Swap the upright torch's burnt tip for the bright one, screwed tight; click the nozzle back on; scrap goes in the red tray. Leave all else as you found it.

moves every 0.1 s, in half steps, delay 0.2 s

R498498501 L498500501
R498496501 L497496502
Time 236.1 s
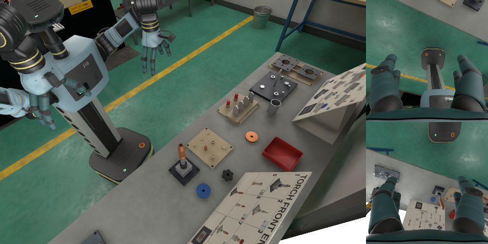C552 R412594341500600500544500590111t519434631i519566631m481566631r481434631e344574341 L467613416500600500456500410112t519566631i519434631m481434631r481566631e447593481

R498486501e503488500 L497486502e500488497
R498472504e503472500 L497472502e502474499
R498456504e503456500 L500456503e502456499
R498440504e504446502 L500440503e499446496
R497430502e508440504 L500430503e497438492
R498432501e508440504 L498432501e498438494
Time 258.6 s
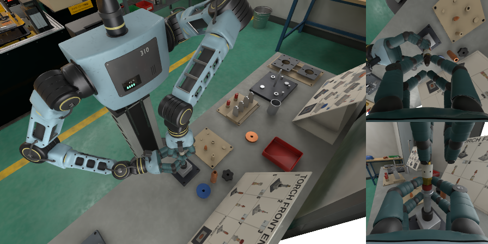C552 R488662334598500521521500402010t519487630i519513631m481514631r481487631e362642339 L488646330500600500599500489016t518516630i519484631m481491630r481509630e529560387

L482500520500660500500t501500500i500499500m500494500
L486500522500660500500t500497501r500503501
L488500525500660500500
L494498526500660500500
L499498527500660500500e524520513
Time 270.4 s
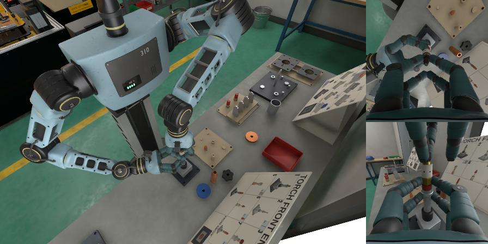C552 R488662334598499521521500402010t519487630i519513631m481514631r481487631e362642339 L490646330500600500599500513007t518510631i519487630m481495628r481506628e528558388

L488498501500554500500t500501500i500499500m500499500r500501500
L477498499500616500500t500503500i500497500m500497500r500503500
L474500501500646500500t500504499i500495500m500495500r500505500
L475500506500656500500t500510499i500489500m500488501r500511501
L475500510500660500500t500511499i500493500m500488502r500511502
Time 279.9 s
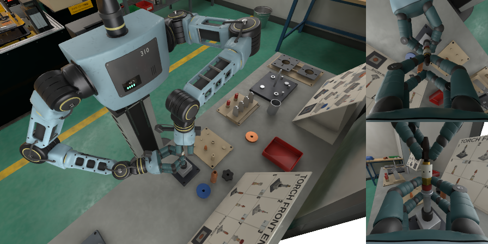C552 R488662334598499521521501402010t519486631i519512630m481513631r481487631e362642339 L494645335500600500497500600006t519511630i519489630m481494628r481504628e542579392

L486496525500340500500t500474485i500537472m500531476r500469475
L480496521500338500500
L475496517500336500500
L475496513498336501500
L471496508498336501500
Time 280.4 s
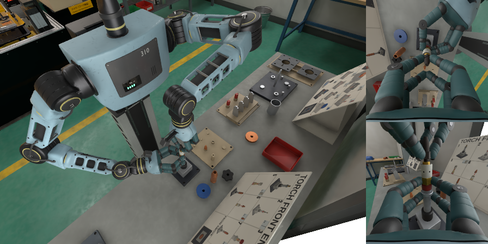C552 R488662334598499521521501402010t519486631i519513630m481513631r481487631e362642338 L491645339500600500412500548006t519511630i519489630m481494628r481504628e542575393

L472496502500336500500
L473496497500336500500e479476483
L474496491500336500500e476474483
L478496486498338501500e474472484
L481496484498338501500
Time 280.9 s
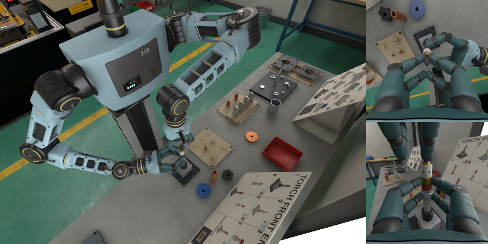C552 R488662334598500521521501402010t519486631i519512630m481513631r481487631e362642339 L487645338500600501416500445006t519511630i519489630m481494628r481504628e539571391

L486496480499336498500t500475486i500537473m500531477r500469476
L492496479499336498500
Ri500461469r500542463 L498496477500336500500
L504496478499336498500
L509494481500336500500
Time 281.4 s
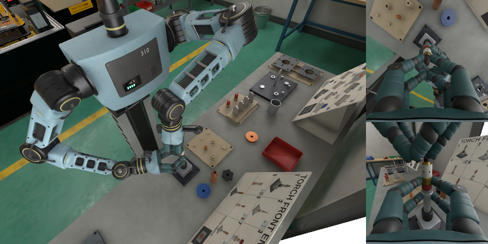C552 R488662334598499521521501402010t519486631i519512630m481513631r481487631e362642339 L485645334500600500509500400006t519511630i519489630m481494628r481504628e534567388

L513496484499336498500
L518494487499338498500e481468501
L521494492499336498500e481466504
L522494497499336498500e483464507
L523494501500340500500t500476487m500530478r500470477e484464509
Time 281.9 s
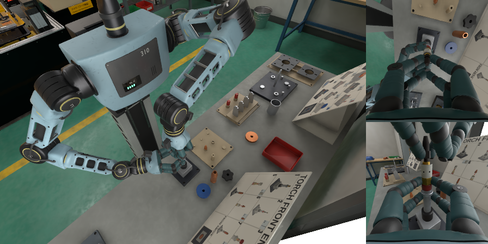C552 R488662334598499521521501402010t519486631i519512630m481513631r481487631e362642339 L487645330500600500592500462006t519511630i519489630m481494628r481504628e530562387

L521496505500360500500
L517496507500388500500
L512488506500428500500
L509476506
L519466506500490500500
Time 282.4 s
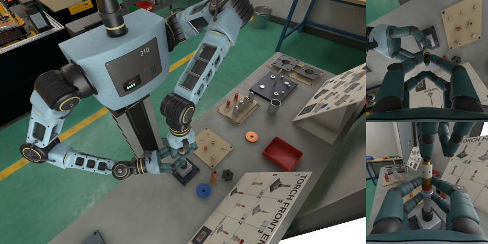C552 R488662334598499521521501402010t519486631i519513630m481513631r481487631e362642339 L491644331500600500589500546006t519511630i519489630m481494628r481504628e528556389

L540462509500510500500
L581470512500528500500
L619484517500544500500
L647496522499554498500
L661504524500560497500
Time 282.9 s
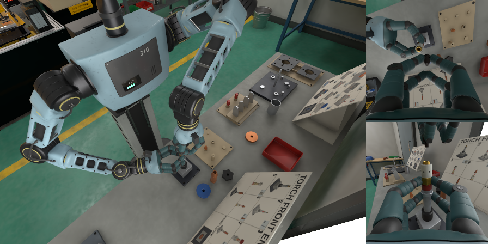C552 R488662334598499521521501402010t518486631i519513630m481513631r481487631e362642339 L501639332499600500591501541006t519511630i519489630m481494628r481504628e533555395

L665514526500562497500
L666522528499562496500
L664534529498562494500
L662544529497560492500
L659556528496560491500
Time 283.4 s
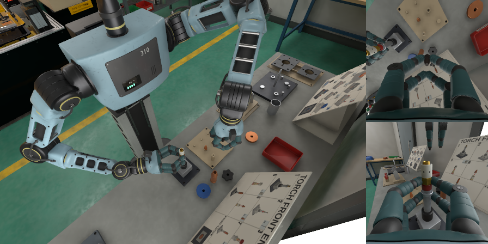C552 R488662334598499521521501402010t518486631i519513630m481513631r481487631e362642339 L533641336500600499600500503006t519511630i519489630m481494628r481504628e546562408

L655568531496558488500
L653578530495558486500
L648584531495556486500
L647588529497556485500
L645590530496554483500e518578512
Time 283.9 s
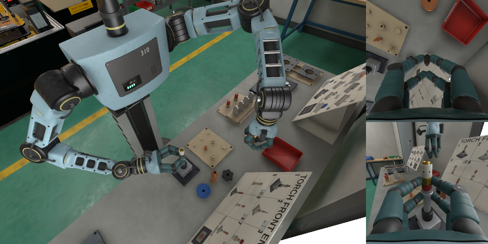C552 R488662334598499521521501402010t518486631i519513630m481513631r481487631e362642339 L563654340504600496593494465006t519511630i519489630m481494628r481504628e553573415

L643588530496554483500
L638586530496550483500
L616572526497542485500
L588556521498532487500
L555534513498522490500
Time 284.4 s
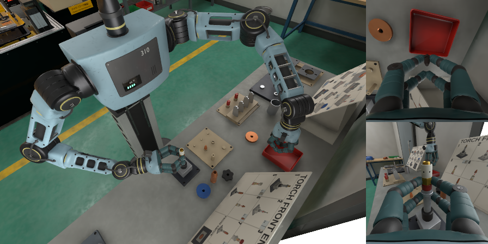C552 R488662334598499521521501402010t519486631i519513630m481513631r481487631e362642339 L590671345510599491576487436006t519511630i519489630m481494628r481504628e556588415

L530518508
hold
L504502502
hold
hold
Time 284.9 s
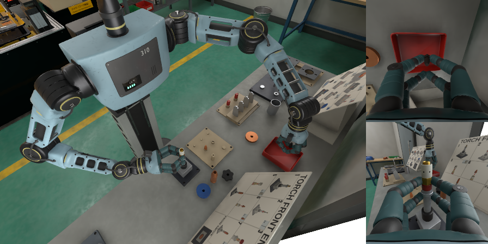C552 R488662334598499521521501402010t518486631i519513630m481513631r481487631e362642339 L598676347513599489568483429006t519511630i519489630m481494628r481504628e555592415

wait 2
L498520501
L501544502
L501568502
L501578502
L500570503
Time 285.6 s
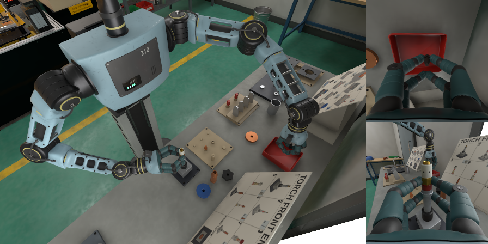C552 R488662334598499521521501402010t518486631i519513630m481513631r481487631e362642339 L598680346513599489568483429006t519511630i519489630m481494628r481504628e555595413

L497552502
L498530504
L497514502t499482491i501530481m500524485r500476484
Lt500494498i500511495m500509496r500491496
Lt500501500i500499500m500499500r500501500
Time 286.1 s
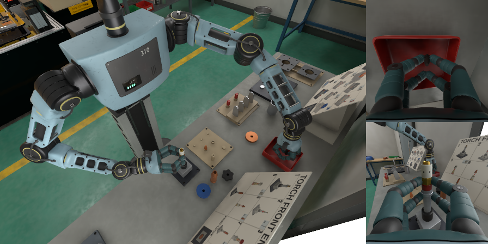C552 R488662334598499521521501402010t518486631i519513630m481513631r481487631e362642339 L598691347513599489568483429006t519511630i519489630m481494628r481504628e552602410

Lt500503500i500497500m500497500r500503500
Lt500505500i500495500m500495500r500505500
Lt500508500i500492500m500491501r500512501
Lt500507501m500490502r500512502
Lt500504501i500496500m500492502r500510502
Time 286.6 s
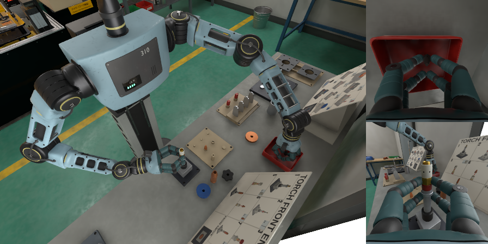C552 R488662334598499521521501402010t518486631i519513630m481513631r481487631e362642339 L598691347513598489568483429015t519516630i519485631m481490629r481508629e552602409

L498494501m500494501r500506501
L497474502
L497450502r500502500
L497418502
L490396502500502500500t500499500r500499500
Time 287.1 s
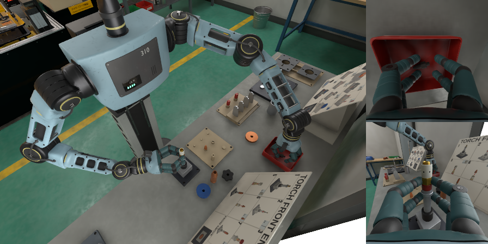C552 R488662334598499521521501402010t518486631i519513630m481513631r481487631e362642339 L598690347513598489568483429026t519521631i519479631m481480631r481520631e553600411

L455394505503508500500t500494498i500508498m500508498r500491498
L413408512507514503500t500498500i500501500m500502500r500499500e514422549
L371438517508522504500t500493498i500511497m500510497r500490497e510428546
L346466520509526506500t500501501i500498501m500498501r500503501e506444540
L331486523510530508500t500502501
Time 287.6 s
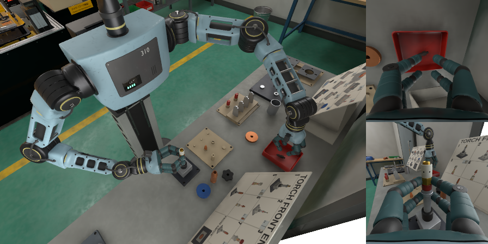C552 R488662334598499521521501402010t518486631i519513630m481513631r481487631e362642339 L592673347513599490565483426019t519518630i519483630m481483630r481516630e557586419

L324494523510530508500
L321498523510530508500
L321498523510530508500
L322498524511532509500
L322498524510532510500e490484468
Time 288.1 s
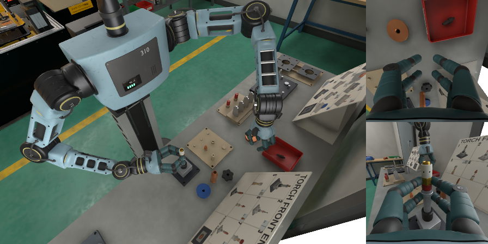C552 R488662334598499521521501402010t518486631i519513630m481513631r481487631e362642339 L560670351509599493550489414021t519519631i519482631m481482631r481518631e557580423

L322500524509532509500
L324502523509530509500
L334514524509530509500
L348528520507526510500
L389544516505520507500
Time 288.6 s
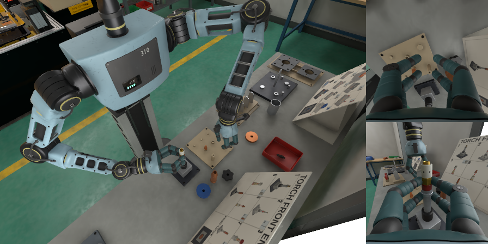C552 R488662334598499521521501402010t518486631i519513630m481513631r481487631e362642339 L527670355504600498532496405021t519519631i519481631m481481631r481519631e554577415

L430550512
Ri500461470 L464542508
L483528504
L492514503
hold
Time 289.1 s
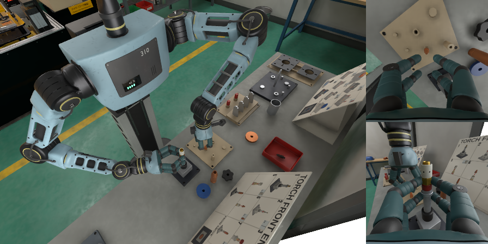C552 R488662334598499521521501402010t518486631i519513630m481513631r481487631e362642339 L510677358501600500522500402021t519519631i519481631m481481631r481519631e552582406

hold
L498500501
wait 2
L501514504500498500500
L503530505
L503544505e498520490
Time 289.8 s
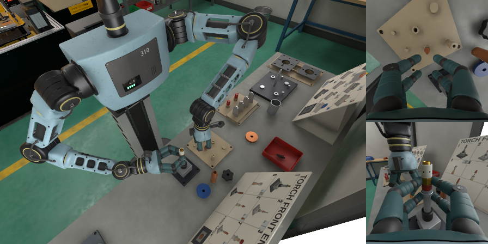C552 R488662334598499521521501402010t518486631i519513630m481513631r481487631e362642339 L509679357500600500522500402021t519519631i519481631m481481631r481519631e552583406

L502550503500498500500
L500544503
L500536503t500495500i500504500m500504500r500496500
L497522502
L497512502t500495500i500505500m500504500r500495500
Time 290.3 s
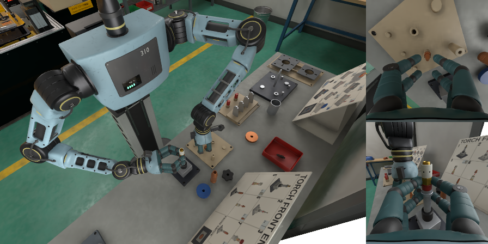C552 R488662334598499521521501402010t518486631i519513630m481513631r481487631e362642339 L510687358500600501523501403021t519519631i519481631m481481631r481519631e551587404

Lt500495500i500504500m500504500r500495500
Lt500499500i500504500m500504500r500496500
Li500504500m500504500r500496500
Lt500489495i500515494m500514494r500486494
Lt500478488i500528483m500527483r500472483
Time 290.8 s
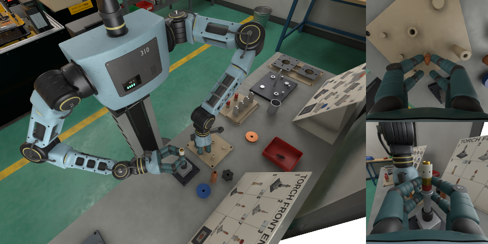C552 R488662334598499521521501402010t518486631i519513630m481513631r481487631e362642339 L510689358500600500523500403011t519514632i519487631m481487631r481512631e551588403

Lt500473484i500535475m500532477r500468476
Lt500476486i500533477m500526481r500473480
L500496503t500475487i500535476m500527481r500472480
L500486503t500474486i500537473m500529479r500471478
L500472503t500474485i500537472m500530478r500470477
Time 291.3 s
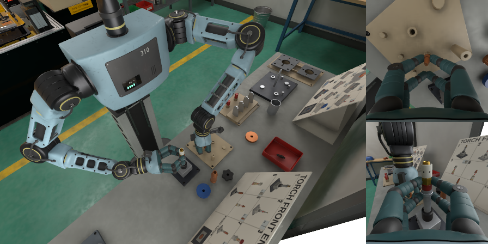C552 R488662334598499521521501402010t518486631i519513630m481513631r481487631e362642339 L510689358500600500523500403006t519511630i519489631m481495628r481504628e551589403

L498454501
L498434501500494500500i500536473m500529478r500471478
L499404496500464500500
L503378491500428500500t500475486i500536474m500528479r500472479e506436533
L507356485500396500500e502424538
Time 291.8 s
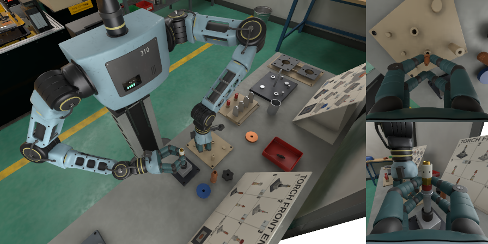C552 R488662334598499521521501402010t518486631i519513630m481513631r481487631e362642339 L510682358500600500525500403006t519511630i519489631m481495628r481504628e552583406

L510344486500376500500
L507340483500366500500
L500344476501362502500
L478364454501364502500
L450392432501370502500
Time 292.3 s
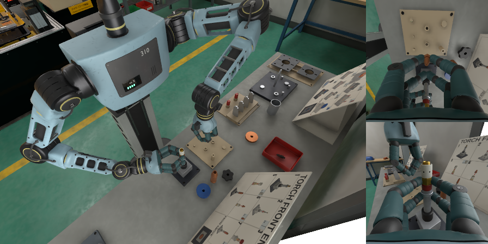C552 R488662334598499521521501402010t518486631i519513630m481513631r481487631e362642339 L512655355500600499582499442006t519511630i519489631m481495628r481504628e552569414

L424430412503388500500e436454408
L407462402501406502500
L406486404500426500500
L414502416498440501500
L436518440498458501500
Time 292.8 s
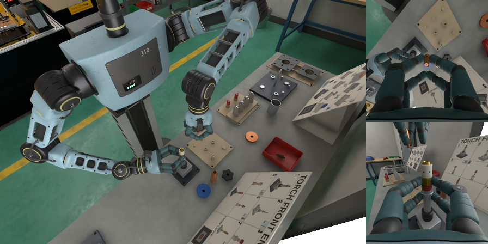C552 R488662334598499521521501402010t518486631i519513630m481513631r481487631e362642339 L501638341500600501599500516006t519511630i519489631m481495628r481504628e540561399

L459530465498474501500
L479528483
L491520494
hold
hold
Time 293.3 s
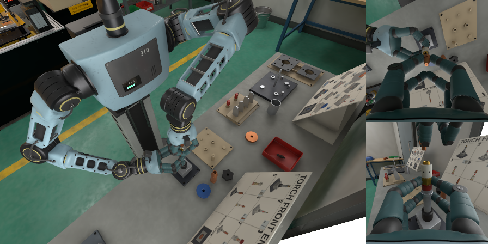C552 R488662334598499521521501402010t518486631i519513630m481513631r481487631e362642339 L491642331500600501592500539006t519511630i519489631m481495628r481504628e533563389

Lt500476487i500536473m500528480
hold
hold
L500502503495500503500
L500506503490500507500
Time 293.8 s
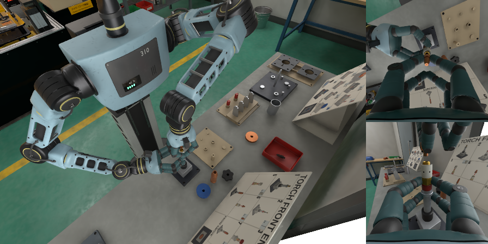C552 R488662334598499521521501402010t518486631i519513630m481513631r481487631e362642339 L491643330500600500592500539006t519511630i519489630m481495628r481504628e533563389

L500508503
L500510503
L500508503
L500508503
L500506503
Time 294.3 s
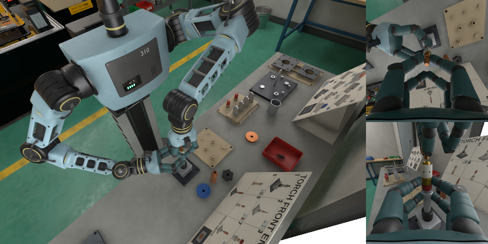C552 R488662334598499521521501402010t518486631i519513630m481513631r481487631e362642339 L491644330497600496592504539006t519511630i519489630m481495628r481504628e535564391

hold
L500502503
L500500503i501537472
L500500503
hold
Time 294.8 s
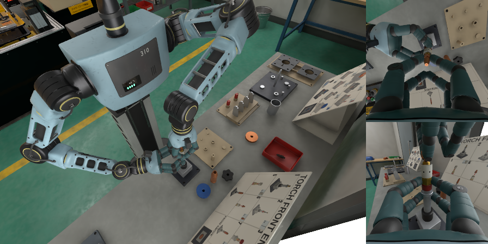C552 R488662334598499521521501402010t518486631i519513630m481513631r481487631e362642339 L491645330497600496592505539006t519511630i519489631m481495628r481504628e535564391

hold
L491500501500546500500
L484500499500592500500
L478500500500632500500
L475500503500648500500
L474500508499654498500
L475500513499656498500
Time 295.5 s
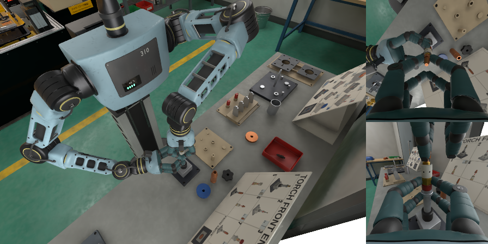C552 R488662334598499521521501402010t518486631i519513630m481513631r481487631e362642339 L489645330495600499599504485006t519511630i519489631m481495628r481504628e536568389

L478500518499656498500
L482500523499656498500
Ri499461471 L487498524499656498500
L491498526499656498500
L497498527500656500500e508510504
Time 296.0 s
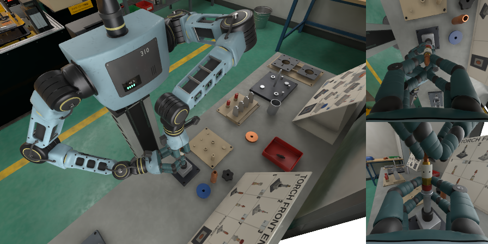C552 R488662334598499521521501402010t518486631i519513630m481513631r481487631e362642339 L485645333497600502538503407006t519511630i519489630m481495628r481504628e536573387

L502498528498656501500
L507498527498656501500
L510498525498656501500t499476488i501537471
L515498521498656501500
L519498516498656501500
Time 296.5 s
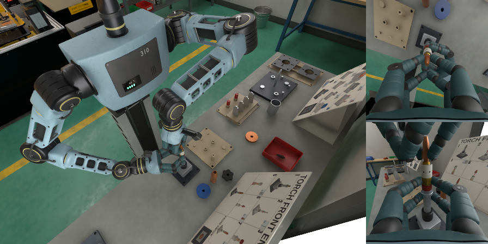C552 R488662334598499521521501402010t518486631i519513630m481513631r481487631e362642339 L485645337500600503439502420006t519511630i519489630m481495628r481504628e538575389

L521498512498656501500t500476488i501536472r500472480
L522498507498656501500t500477488i501535473m500527481r500473480
L522498504498656501500i501535474m500526482r500474481e516512516
L520498498500658500500t500478489i501534475r500474482e511506512
L520498493500658500500i501534475m500525483r500475482
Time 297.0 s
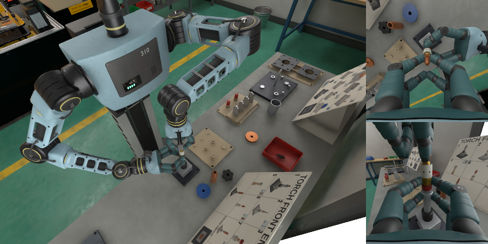C552 R488662334598499521521501402010t518486631i519513630m481513631r481487631e362642339 L490645339501600501401501511006t519512630i519489630m481495628r481504628e542579392

L518498490500658500500i501534476r500475483
L514498485498656501500t500479490i501534476
L510498483500656503500
L505498479501656502500i501533476m500524484r500476483
L501498480500654500500
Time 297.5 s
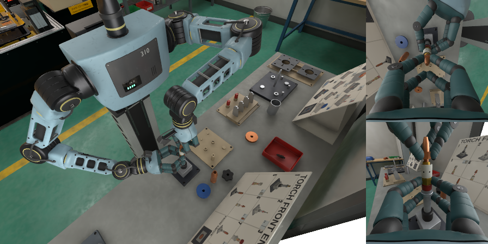C552 R488662334598499521521501402010t518486631i519513630m481513631r481487631e362642339 L493645336500600500459500591006t519512631i519489630m481495628r481505628e544581393

L497498482500636500500t499480490i501533477m500523485r500476484
L495498486500602500500t500485493i501526484m500518489r500482489
L497498500500524500500t500495498i500510496m500506497r500494497
L501498512500446500500t500501500i500499500m500499500r500501500e505492507
L500498522500384500500t500503500i500497500m500497500r500503500e508488511
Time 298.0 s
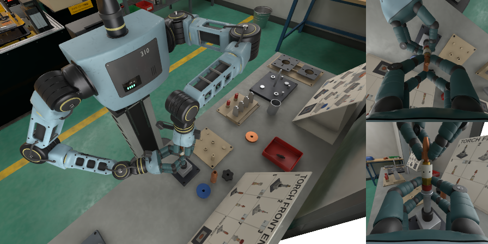C552 R488662334598499521521501402010t518486631i519513630m481513631r481487631e362642339 L493645333500600500536500593007t519512631i519489630m481494628r481505628e542583391

L497498527500354500500t500505500i500495500m500495500r500505500e510484515
L492498527500344500500t500510500i500491500m500490502r500511502e504482509
L488498525500340500500t500507500i500491500m500489502r500512502e503484508
L484498523500338500500i500494500m500490502r500510502
L479498519500336500500i500498500r500507501
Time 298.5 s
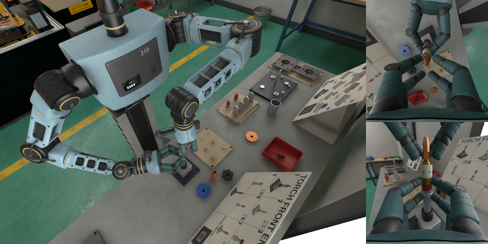C552 R488662334598499521521501402010t518486631i519513630m481513631r481487631e362642339 L493645337500600500452500588025t519521631i519480631m481485629r481515630e543580393

L476498514500336500500m500496501r500504501
L474500511500338500500
L473498504500338500500
L473500499500338500500e485484486
L474498494500336500500e480480482
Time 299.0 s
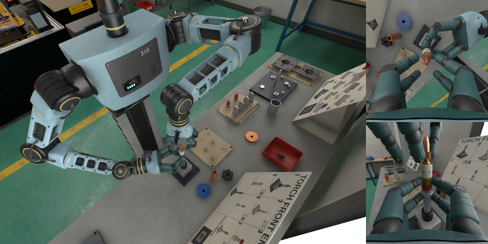C552 R488662334598499521521501402010t518486631i519513630m481513631r481487631e362642339 L489645339500600500400500499028t519522631i519478631m481479631r481521631e542578393

L476500490500336500500
L480498485500338500500
L485498481500338500500
L490498478500338500500
L494498477500338500500
